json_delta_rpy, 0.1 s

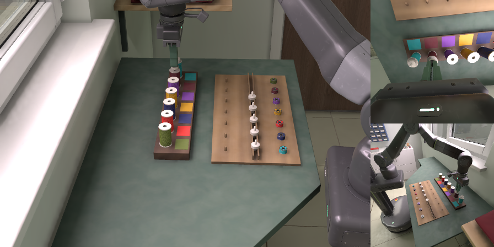R 600 -417 108, 0 0 -100, -11 99 0, 4. Camera 308 893 813, 16 -81 -57, -98 -18 -2

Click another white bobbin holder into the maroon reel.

{"arm": {"position": {"x": -0.3, "y": 0.3, "z": -3.7}, "grip": 0.00}}
